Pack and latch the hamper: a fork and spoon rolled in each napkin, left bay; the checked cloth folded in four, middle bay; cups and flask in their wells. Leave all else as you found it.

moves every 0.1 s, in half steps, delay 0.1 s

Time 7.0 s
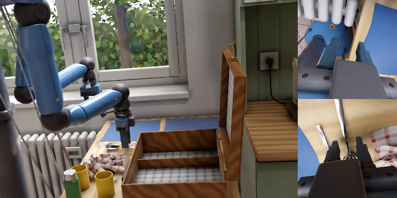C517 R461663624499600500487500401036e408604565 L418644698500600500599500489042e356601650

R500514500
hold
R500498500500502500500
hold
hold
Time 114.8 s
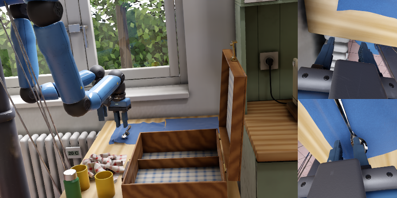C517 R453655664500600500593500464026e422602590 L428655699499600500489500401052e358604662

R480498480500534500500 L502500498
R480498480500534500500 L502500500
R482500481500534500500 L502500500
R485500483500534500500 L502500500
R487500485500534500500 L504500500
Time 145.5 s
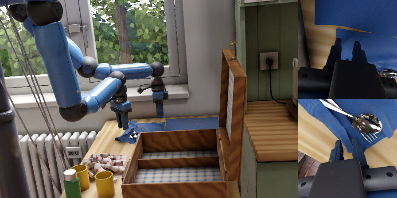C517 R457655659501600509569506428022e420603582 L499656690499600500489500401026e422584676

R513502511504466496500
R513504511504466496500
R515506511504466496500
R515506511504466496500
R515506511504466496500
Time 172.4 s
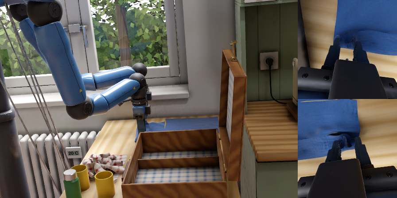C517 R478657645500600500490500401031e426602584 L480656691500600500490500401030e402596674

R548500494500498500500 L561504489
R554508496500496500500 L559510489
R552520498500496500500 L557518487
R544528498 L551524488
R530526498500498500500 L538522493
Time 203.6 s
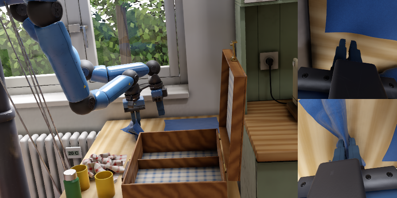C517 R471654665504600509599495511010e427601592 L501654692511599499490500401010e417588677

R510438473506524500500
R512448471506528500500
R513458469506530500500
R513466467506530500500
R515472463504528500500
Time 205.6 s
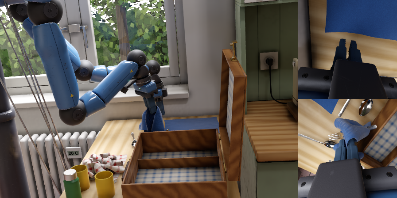C517 R492627620517598512557500418006e422604574 L501654692511599499490500401010e417588677

R524502448500530502500
R524500448498530504500
R524502448498530504500
R524504448498530502500
R524504446500530502500
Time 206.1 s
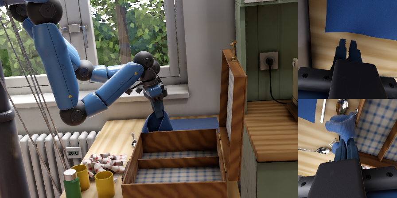C517 R499627606516598508532503405006e423604573 L501654692511599499490500401010e417588677

R526504446500530502500
R525504444500528502500
R525508444500528502500
R523524444502528506500
R522536450503524510500
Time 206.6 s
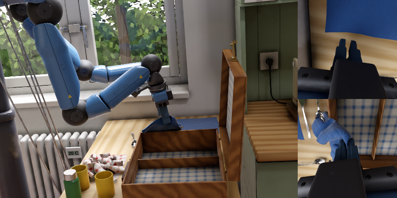C517 R506629591516599504504504400006e425604572 L501654692511599499490500401010e417588677

R515534463503516510500
R508526477500510506500
R503514490
hold
R498498500500500500500
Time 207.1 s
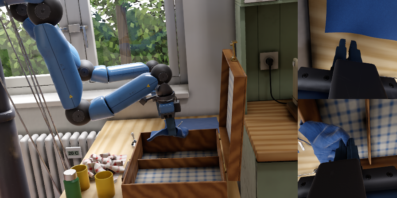C517 R509637582510599504490505401006e428603571 L501654692511599499490500401010e417588677

hold
hold
hold
R500498506
R499498514
R498498520
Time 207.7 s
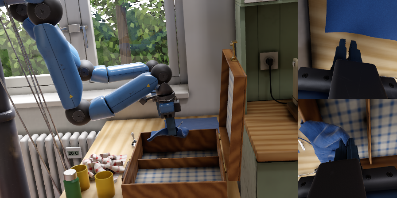C517 R509637583510599504490505401006e428603571 L501654692511599499490500401010e417588677

R498496526
R498496528
R496498528
R496500528
R496500528
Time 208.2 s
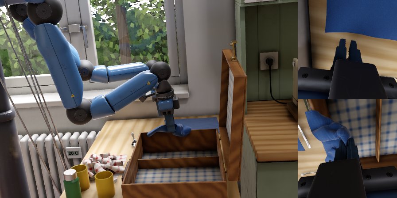C517 R509636591510599504490505401006e429603572 L501654692511599499490500401010e417588677

R496500528
R496500528
R494500529
R494500527
R496500520
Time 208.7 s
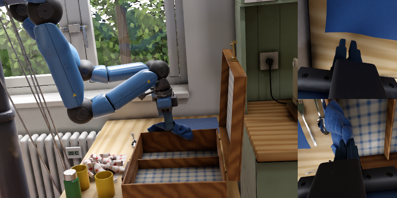C517 R508636598510599504490505401006e429603574 L501654692511599499490500401010e417588677

R497500512
R499500506
hold
hold
hold
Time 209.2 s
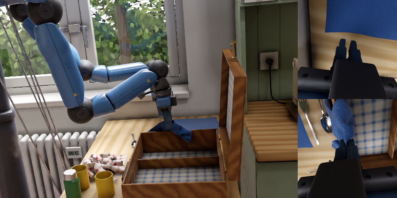C517 R507637601510599504490505401006e429603575 L501654692511599499490500401010e417588677

hold
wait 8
R500496500500498500500
R496480502501496494500
R492464505503494488500
R483454511505488484500
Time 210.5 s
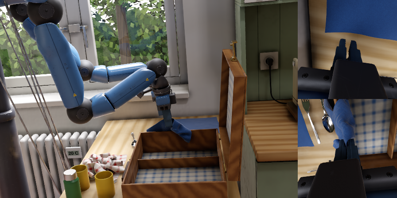C517 R507634601513599505492506401006e429603574 L501654692510599499490500401010e417588677

R472454520507480483500
R466468529505474488500
R465486535501470494500
R465496539500466496500
R467498541500466496500
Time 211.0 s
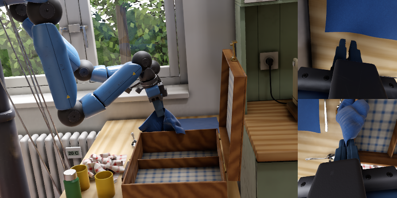C517 R499626608522597513515510402006e421604572 L501654692511599499490500401010e417588677

R467498541500468494500
R467498541498468494500
R465498543498466494500
R465498543498466494500
R465500543498468494500
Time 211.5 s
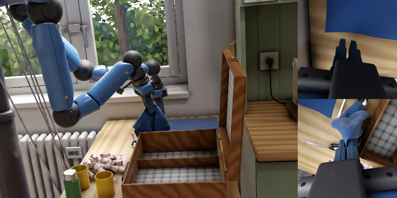C517 R490625620522596518546506411006e417604571 L501654692511599499490500401010e417588677

R466500545498468496500
R464500549498466496500
R464500551498466496500
R462500551498468496500
R462500551498468496500
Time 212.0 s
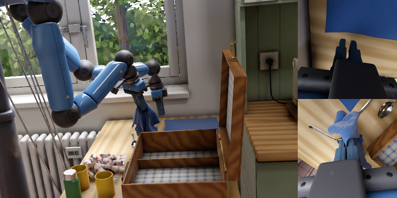C517 R480625633520595522571501430006e416604571 L501654692511599499490500401010e417588677

R462502549496466496500
R462504547496466498500
R459504544498466498500
R459504542498466498500
R459504536496468498500
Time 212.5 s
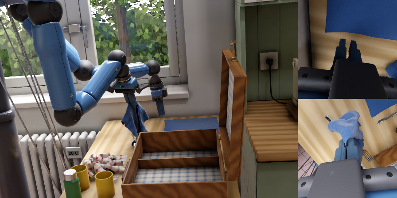C517 R469626646516596524590496456006e417604574 L501654692511599499490500401010e417588677

R458508530496468498500
R456514524494466500500
R457518520494468502500
R467516515494476502500
R479512508496484502500
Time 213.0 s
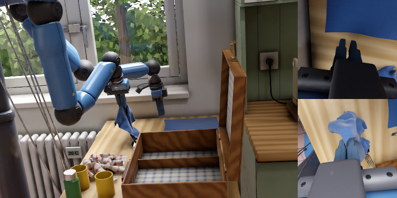C517 R458630654509597523599495485006e417604576 L501654692511599499490500401010e417588677

R488506503
hold
R500498500
hold
hold
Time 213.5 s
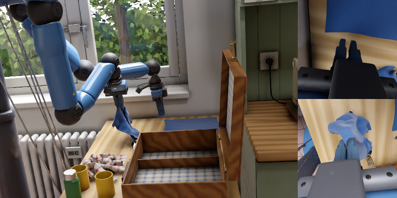C517 R456631654507597522599495490006e417604576 L501654692511599499490500401010e417588677

R500500500
hold
hold
hold
hold
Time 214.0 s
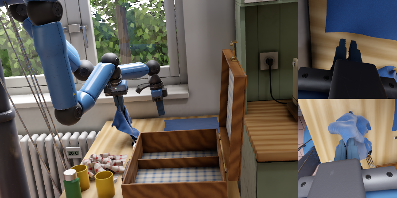C517 R456631654507597522599495489006e417604576 L501654692511599499490500401010e417588677

hold
hold
hold
hold
hold
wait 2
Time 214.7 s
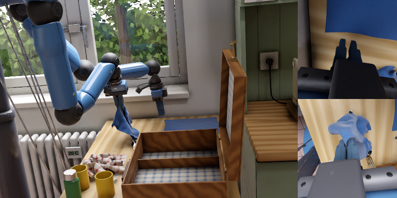C517 R456631654507597522599495489006e417604576 L501654692511599499490500401010e417588677

hold
hold
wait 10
R498494502502498500500
R494488504
R489480509504500498500
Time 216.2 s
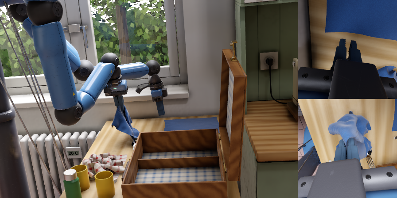C517 R456631655507597523599495490006e417604576 L501654692511599499490500401010e417588677

R485476511506500498500
R481480512506500500500
R477484512506500500500
R473488510504500502500
R471494508
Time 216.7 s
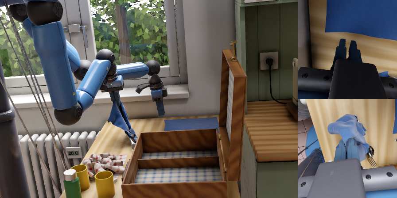C517 R452626658508596527599495490006e417604576 L501654692511599499490500401010e417588677

R468496507502500504500
R470498504502500504500
R476498504502500504500
R484498501
hold
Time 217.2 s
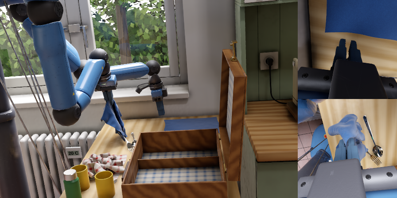C517 R444625659505596529599498490006e416604575 L501654692511599499490500401010e417588677

R498500500
hold
hold
hold
hold
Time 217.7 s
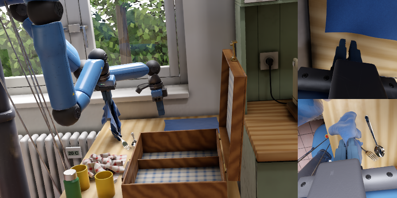C517 R443625659505596529599498490006e416604575 L501654692511599499490500401010e417588677

hold
hold
hold
hold
hold
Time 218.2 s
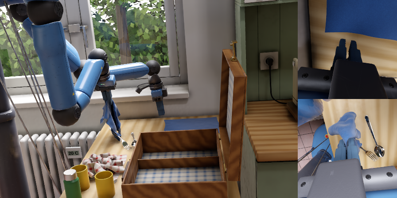C517 R443625659505596529599498490006e416604575 L501654692511599499490500401010e417588677

hold
hold
hold
hold
hold
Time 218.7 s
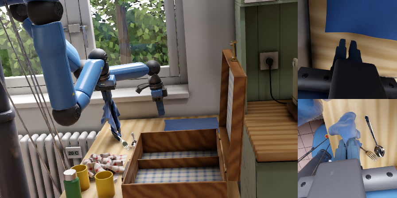C517 R443625659505596529599498490006e416604575 L501654692511599499490500401010e417588677

hold
hold
hold
R498510500498500502500
R496522500496500502500
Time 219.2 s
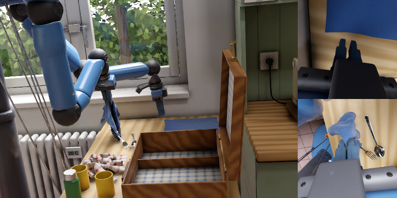C517 R443625659505596529599498490006e416604575 L501654692511599499490500401010e417588677

R494536502496500502500
R490546503494500502500
R488548503494500502500
R488546503496500502500
R488546501496500500500
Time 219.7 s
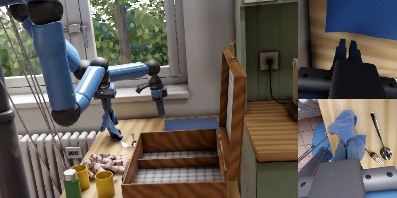C517 R441636660502597524599500490006e415604574 L501654692511599499490500401010e417588677

R486548501
R486548501498500500500
R486546499496500500500
R484546499
R484548499496500500500
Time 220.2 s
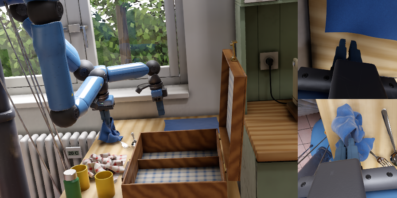C517 R437649660502598521599500490006e415604572 L501654692511599499490500401010e417588677

R484548499496500500500
R486544499496500500500
R490534497
R492522499498500500500
hold
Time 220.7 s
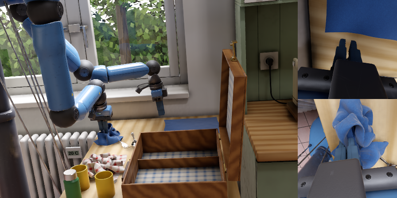C517 R434661660502598518599500489006e414604572 L501654692511599499490500401010e417588677

hold
hold
R500500500
R500500500500500500534
hold
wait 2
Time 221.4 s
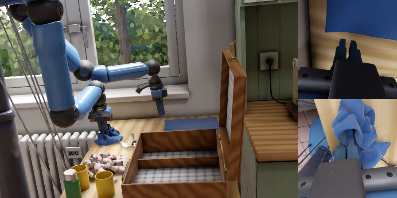C517 R433662660502598517599500490007e414604572 L501654692511599499490500401010e417588677

hold
hold
hold
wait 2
R500484498
R500466496
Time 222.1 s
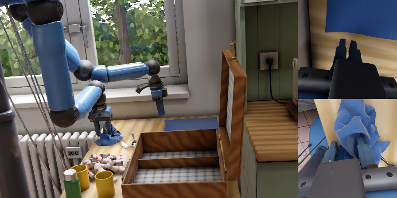C517 R433662660502598517599500490040e414604572 L501654692511599499490500401010e417588677

R505452486498496500500
R510446475498488500500
R515456469496478498500
R523474466494470497500
R527488466492468495500
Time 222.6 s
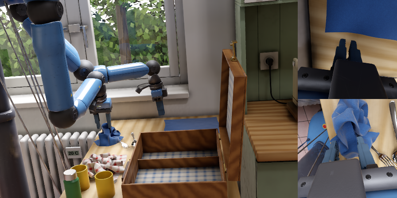C517 R435650655501599516600499499040e414604570 L501654692511599499490500401010e417588677

R529492465490466495500
R531496463490466497500
R533500463490468499500
R533502463488468499500
R533504465488468499500
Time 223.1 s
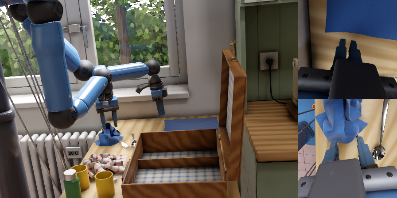C517 R444648645500600508595498530040e413604568 L501654692511599499490500401010e417588677

R528506474492476499500
R519504482494484499500
R509502489
R502500498498498500500
hold
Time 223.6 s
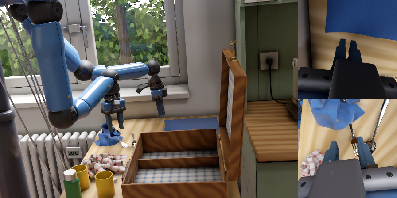C517 R450649639500600500588500548040e414605569 L501654692511599499490500401010e417588677

hold
R500504500500498500484 L482494500
R502508500500496500500 L462486497
R504512502500494498500 L439482495502500502500
R504512502500492498500 L425480492
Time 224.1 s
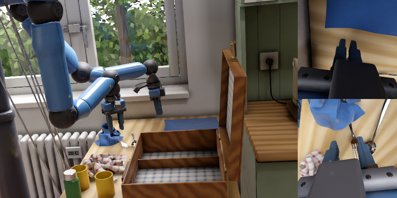C517 R450650639499600500587501550040e414605569 L497653692511599499490500401010e413590676

R504512502 L417486487500502504500
R504512502500496500500 L414494483500504504500
R504510502502494500500 L416498479500506504500
R504508500 L418498475500510506500
R502508500500496500500 L417498471502514506500
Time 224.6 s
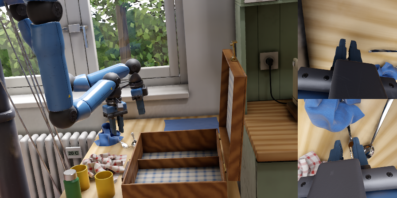C517 R451653640500600500584500555024e414605570 L475650688508600499487501401010e393600672

R502510500 L419498469502514504500
R502510500500498500500 L419500467500514504500
R502512500500496500500 L419502467500516506500
R502518502 L421506464500516506500
R502524502500498500500 L425514464500516506500
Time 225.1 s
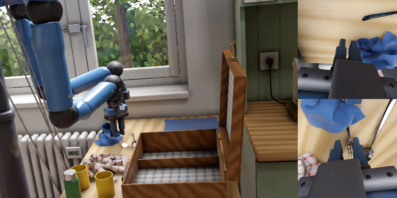C517 R452656640500600500582500557024e414605570 L453649680504600500473501404010e372604667

R502532502500498498500 L439534469500512506500
R500538502 L454552478500508504500
R500530500500498500500 L473550488
R500516500 L490538495
R500506500 L500518498
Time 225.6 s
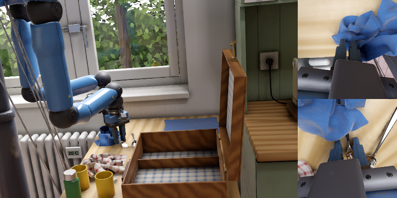C517 R452665640500600500581500559024e414605570 L438659673501600501464501407010e358604665

R500502500 L500506500
L500500500
hold
R500500500500500500476
hold
hold
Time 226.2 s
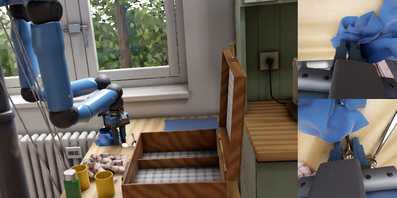C517 R452666640500600500581500559024e414604570 L438661673501600501464501407010e358604665

hold
hold
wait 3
L500502500
L500504500
L500508500
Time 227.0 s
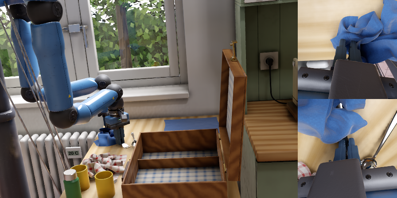C517 R452666640500600500581500559007e414604570 L438662673501600500464501407010e358604665

L500510500
L500510500
L500510500498500502500
L500510500
L498512500
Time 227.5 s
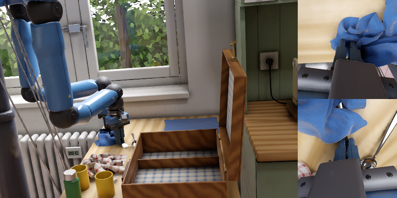C517 R452666640500600500581500559007e414604570 L438664673500600500464500407010e358604665

L500510500
L500508498
hold
hold
hold
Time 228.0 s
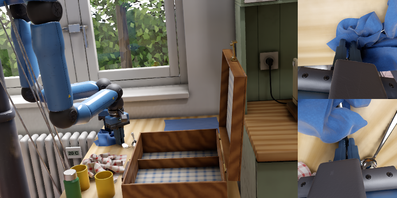C517 R452666640500600500581500559007e414604570 L438666672500600500464500407010e358604665

R500496498
R502490498
R502488498500498500500
R502488498500496500500
R502488498500496500500
R504490496500494500500
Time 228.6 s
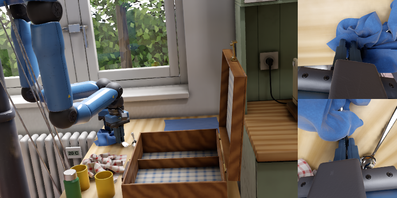C517 R453664640500600500580500560007e414605570 L438666672500600500464500407010e358604665

R506490496500494500500
R506490496500494500500
R504490498500492502500
R504490496500492502500
R506488496500494500500
